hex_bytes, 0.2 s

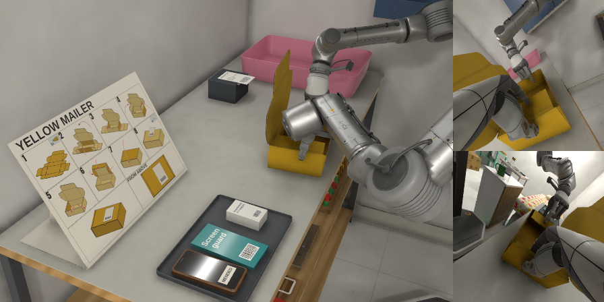R 295 685 1315, -3 100 -6, -31 -7 -95, 0, tips 18 45 134, 17 67 134, 7 50 67, -11 47 60. L 225 658 1113, 5 95 29, -17 30 -94, 30, tips 13 -19 134, 16 -83 136, 7 -47 80, -11 -43 71. Base. Camera 1512, 1 52 86, 100 -2 0

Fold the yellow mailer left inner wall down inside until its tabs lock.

800800800800800800FFF8008008008008008008008008008008008007EE7FC842677825896BA3800800800800800800800800800800800800800800800
